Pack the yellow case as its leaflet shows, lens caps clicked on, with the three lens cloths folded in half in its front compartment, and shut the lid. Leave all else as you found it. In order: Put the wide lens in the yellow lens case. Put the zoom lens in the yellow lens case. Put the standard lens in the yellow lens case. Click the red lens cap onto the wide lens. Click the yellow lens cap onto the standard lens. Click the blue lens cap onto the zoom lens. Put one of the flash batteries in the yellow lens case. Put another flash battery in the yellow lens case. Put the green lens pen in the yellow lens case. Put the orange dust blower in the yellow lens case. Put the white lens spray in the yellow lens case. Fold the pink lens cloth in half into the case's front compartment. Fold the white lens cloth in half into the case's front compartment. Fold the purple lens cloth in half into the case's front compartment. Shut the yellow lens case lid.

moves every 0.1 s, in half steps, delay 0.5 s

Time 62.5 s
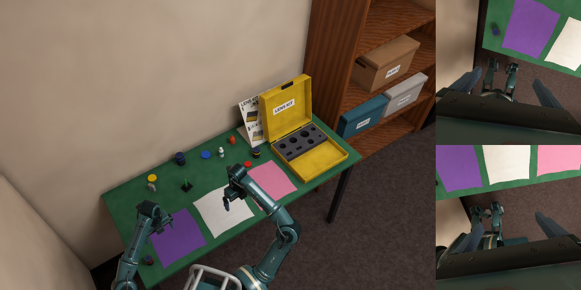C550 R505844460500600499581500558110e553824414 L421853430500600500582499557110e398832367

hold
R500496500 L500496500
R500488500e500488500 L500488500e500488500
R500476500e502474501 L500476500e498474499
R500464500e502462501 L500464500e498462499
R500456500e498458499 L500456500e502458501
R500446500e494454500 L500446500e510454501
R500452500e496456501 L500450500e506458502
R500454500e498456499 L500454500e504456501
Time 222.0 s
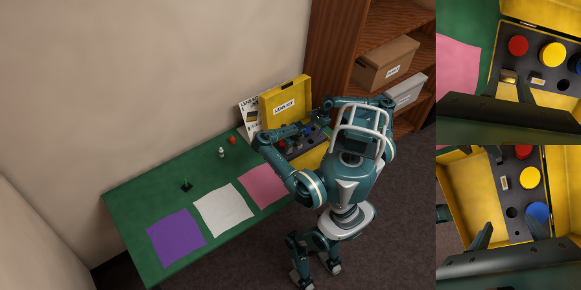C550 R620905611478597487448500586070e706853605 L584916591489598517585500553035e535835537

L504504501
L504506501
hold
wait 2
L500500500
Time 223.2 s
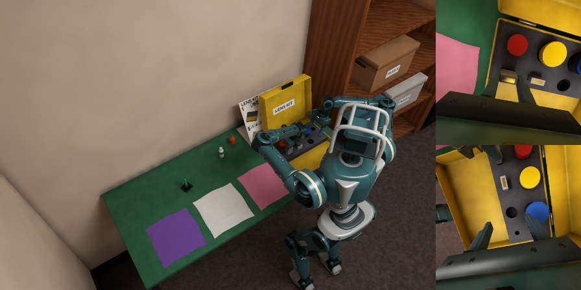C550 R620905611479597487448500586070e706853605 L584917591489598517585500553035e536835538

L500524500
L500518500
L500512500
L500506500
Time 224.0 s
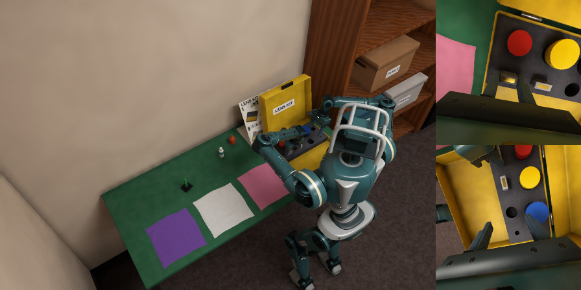C550 R620905611479597487448500586070e706853605 L584924591489598516585500553035e536840539

hold
hold
L500500500500500500510
L500500500500500500505
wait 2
L500500500500500500510
hold
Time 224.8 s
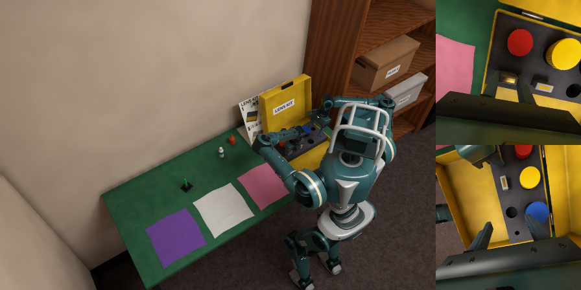C550 R620905611479597487448500586070e706853605 L584925591489598517585500553035e536841539

hold
hold
hold
hold
L501492498
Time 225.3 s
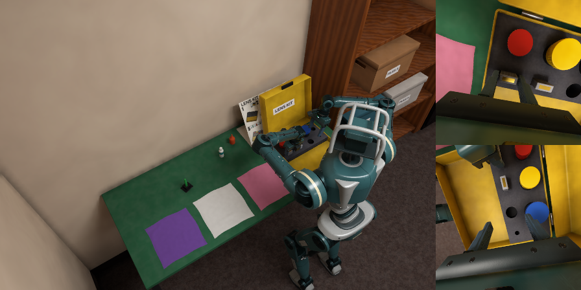C550 R620905611479597487448500586070e706853605 L584925591489598517585500553040e536841539

R500498500499502502503 L501482498
R498496499499504502500 L501460496e497470495
R497496501499504502500 L501442490500498500500e493458489
R496494501499504504500e504492499 L489438482500496500500e485458482
R496492501498506506503 L470446475500494500497
R496492501498506506500 L450464467501488503500
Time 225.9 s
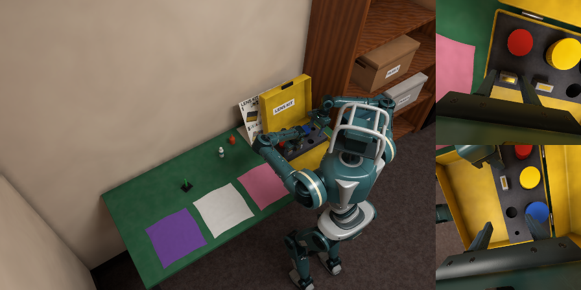C550 R620905611479597487448500586070e706853605 L584924591489598517585500553050e536840539

R496494501499506504500 L434478459501484503497
R496494501499506504500 L427486455501484503500
R496494501499506504503 L423488453501484503500
R498494499499508504500 L423488453501484503500e452484436
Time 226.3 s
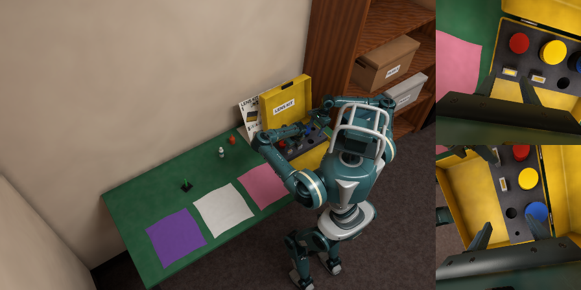C550 R619904611476596487451500587073e706852605 L584914589489598517584500554050e534833536

R498494499498508506500 L425488454501484503497e455484432
R497492501498506506500 L425488452501484503500e459490432
R495492503497506503504 L423488453501484503500e463492429
R495494503497506503500 L423488453501484503500
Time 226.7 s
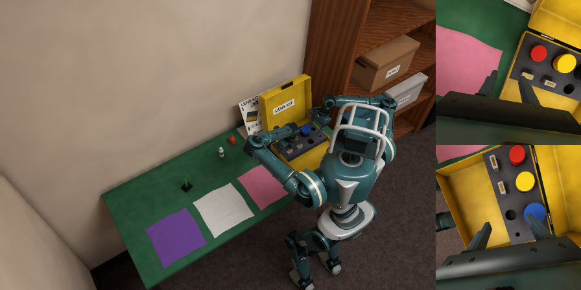C550 R618902611473595487455499589076e707852604 L572908582486598517579501561046e524828526

R496494501499506504500 L425488454501484503496
R498494499499506504500 L425488454501484503500
R497492501498506506504 L423488453501482503500
R496492501498506506500 L423488453501482503500e484504423
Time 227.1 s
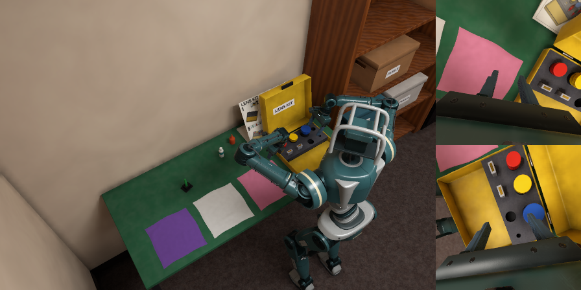C550 R618901611468594487460499592079e709852603 L553905571482597516570501572043e514825511

R496494501499506504500 L425488454501484503497e488504422
R497494501499506504500 L425488454499484502500e491508425
R497494501498506506503 L427488455499484502500
R496494501497506503500 L432490458501486503500
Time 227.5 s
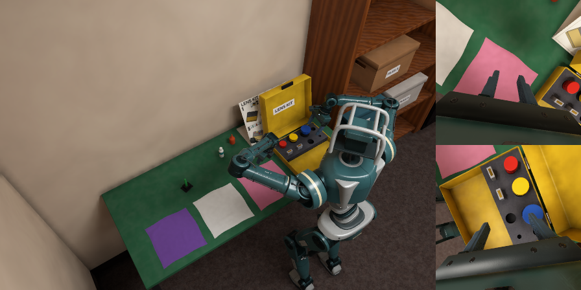C550 R617899612465593488464499593083e710852603 L536902561479596516561501580039e506826494

R497494501497504503500 L439490463501486503500
R497496501499502502500 L456494473502490501500
R500498500499502502500 L475496485500494500497
L491498495499498502497
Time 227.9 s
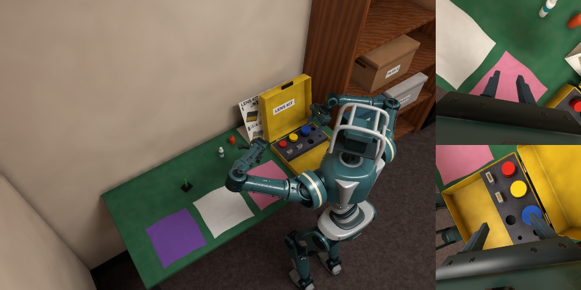C550 R616898612461591488469499595087e711852603 L519899551475596514550501587036e503827477

hold
hold
hold
hold
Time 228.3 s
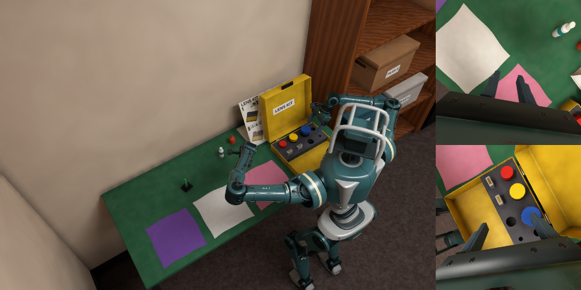C550 R615897612459590488472500596090e711852602 L506897543473596512541500591036e503831464

hold
B500500496
B501500485
B501499470
B501499455
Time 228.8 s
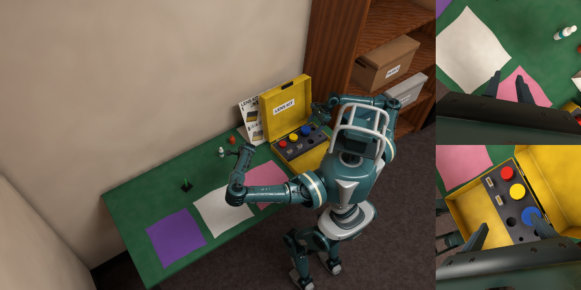C550 R615896612458590488472500596090e712852602 L505897542472595512541500591033e503831463

B502499443
B502499435
B502499431
B502499431
R500500500 B503499435
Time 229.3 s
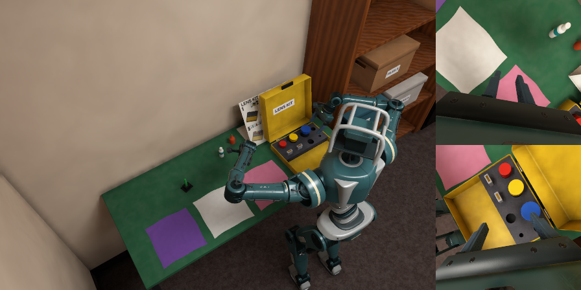C550 R621896613458590490477500597090e716852599 L507897548473595513545500589033e502831470

B502499442
B502499453
B501499467
B501499483
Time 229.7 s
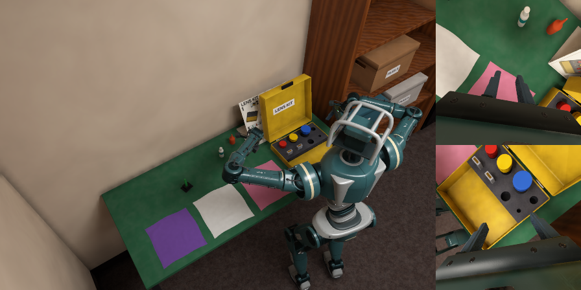C550 R640896614457590497493500600090e735852582 L518897569476595517559500581033e500831496

hold
hold
hold
hold
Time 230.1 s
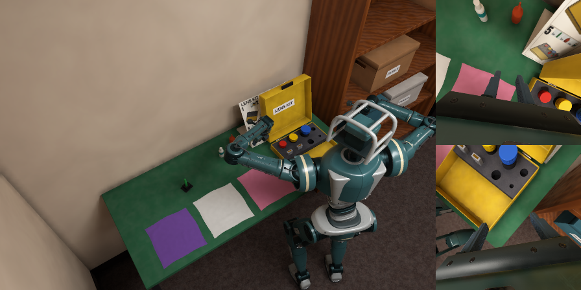C550 R665897612457590506513500599090e749852564 L536897592479595522574501568033e502831521

hold
L493500496
L485500489500498500500
L465500478500496500500
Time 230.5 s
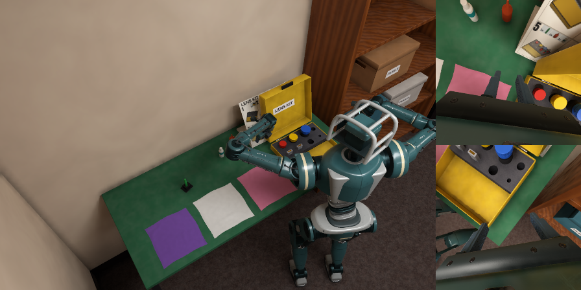C550 R668896611457590507516500599090e751852561 L539897595480595522576500565033e503831525

L448500466500494500500
L434500457500492500500
L429502453500490500500
L427502453500490500500
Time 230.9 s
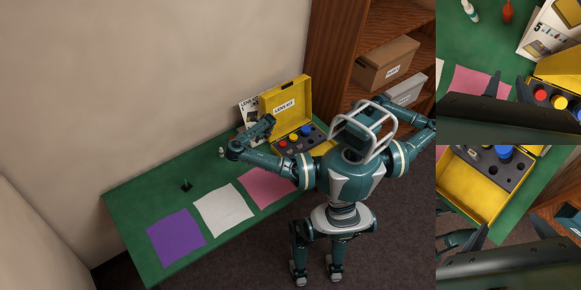C550 R668897611457590507516500599090e751852561 L538897595480595522576500565033e503832524

L426500450500490500500
L428500451498490499500
L426500450498490499500
L427500453500490500500
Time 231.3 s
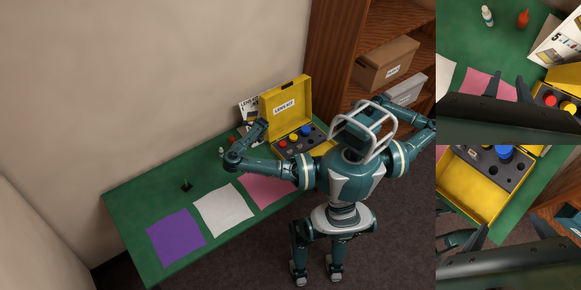C550 R668896611457590507516500599090e751852561 L526897587479595522572500569033e499837512

L425502452500490500500
L425502452500490500500
L427502453500490500500
L427500453499490502500
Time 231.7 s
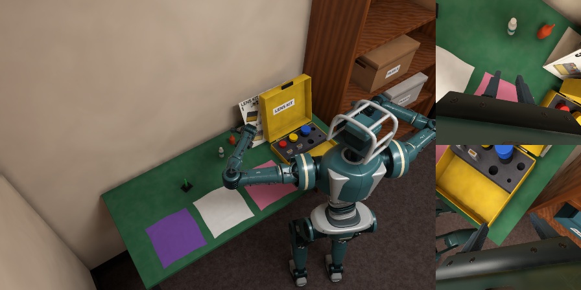C550 R668896611457590507516500599090e751852561 L510897576478596520567500574033e498847495

L425500452499490502500e515526467
L425502454500490500500e513522473
L423506460500490500503e509516484
L420510467498490499500
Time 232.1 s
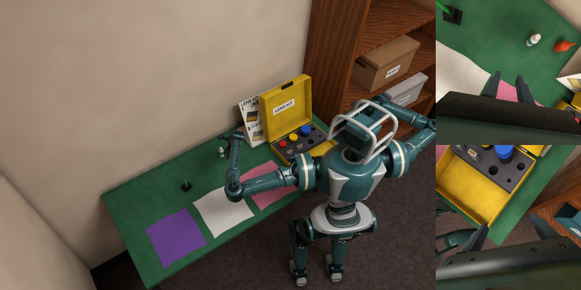C550 R668896611457590507516500599090e751852561 L493897566477596519561499579033e501855482

L420514475500488500500
L417518479499486502500
L414518480499486502500
L415518482499488502500e491492520
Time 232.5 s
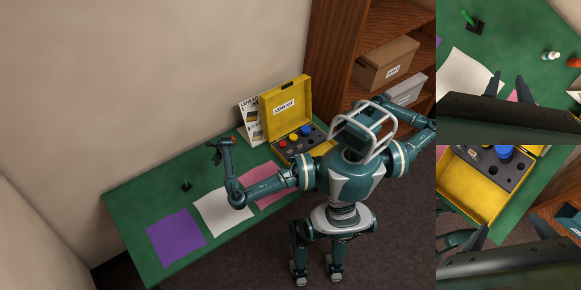C550 R668897611457590507516500599090e751852561 L476897556476596517555499583033e504860475

L417518483499488502504e489492528
L423516485502488501500
L433514486502490501500
L454510491499492502500
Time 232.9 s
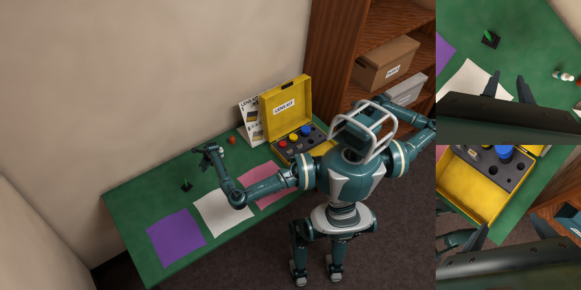C550 R668896611457590507516500599090e751852561 L458900550474596514547500588036e504860475

L476506496
L490502499
hold
hold
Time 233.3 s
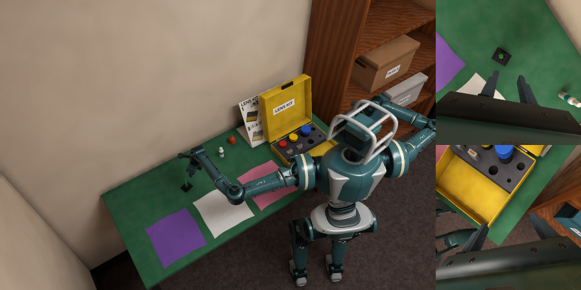C550 R668896611457590507516500599090e751852561 L441904546474596512539499592040e502857480

hold
L498504499
L494510500500498500497
L485524499
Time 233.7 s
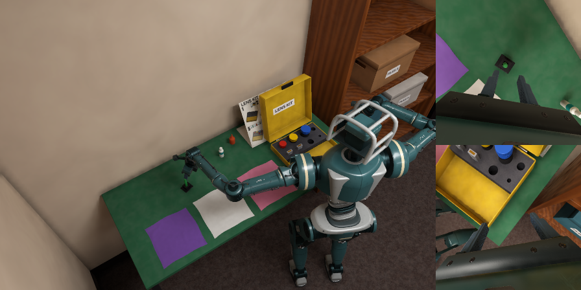C550 R668896611457590507516500599090e751852561 L436905545472596511537500593040e501855483

L482536498500500500496
L478542497
L477542499
L481536500
L487530500
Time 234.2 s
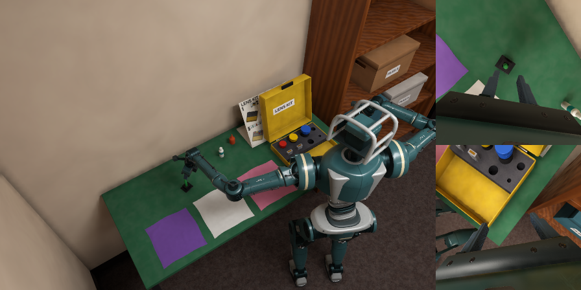C550 R668896611457590507516500599090e751852561 L435907545472596511536500593037e501855484

L494520500
L497512501e498490506
Le501492503
hold
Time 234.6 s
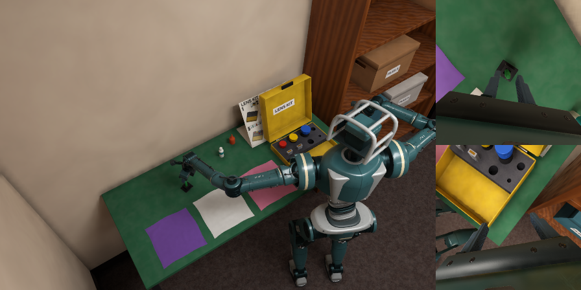C550 R668896611457590507516500599090e751852561 L430916545473596510536500593034e500853488

hold
hold
L500504500500500500497
L500508500
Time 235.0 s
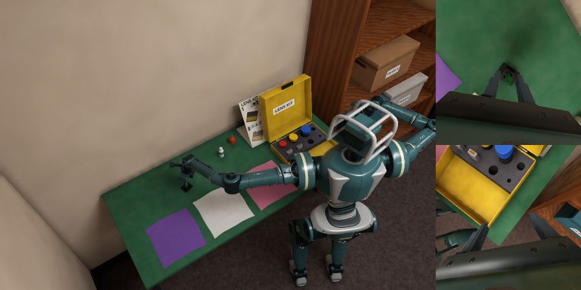C550 R668896611457590507516500599090e751852561 L429920545472596510536500593034e499851491

L500512500
L500516500
L500520500
L500520500502500501497
L499516502
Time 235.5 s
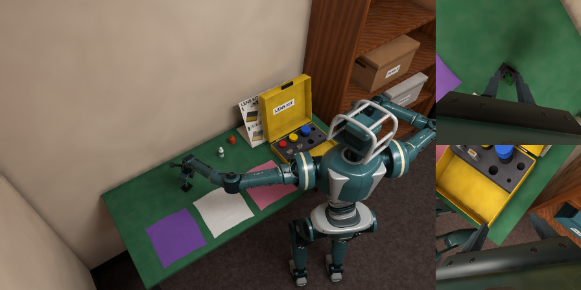C550 R668896611457590507516500599090e751852561 L429921545472596511536500593032e499850491

L500510500
L500504500
hold
hold
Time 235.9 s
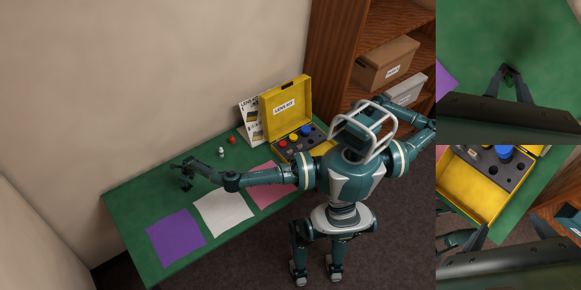C550 R668896611457590507516500599090e751852561 L429924545472596510536500593031e499850493

L500500500500500500472
hold
hold
hold
